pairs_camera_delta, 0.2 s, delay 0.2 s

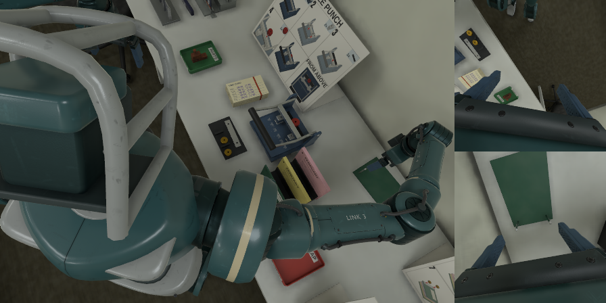R 505 24 938, -10 31 95, -85 47 -24, 104. L -275 -239 726, -5 38 93, -95 -29 6, 110. Base. Camera 1745, 5 -38 -93

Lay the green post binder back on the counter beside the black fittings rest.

R: position x=-9 y=+9 z=+27 rotation rx=-0.1 ry=+0.2 rz=+0.1 | L: position x=+0 y=+0 z=+0 | base forward=+0 left=+0 turn_left=+0.0
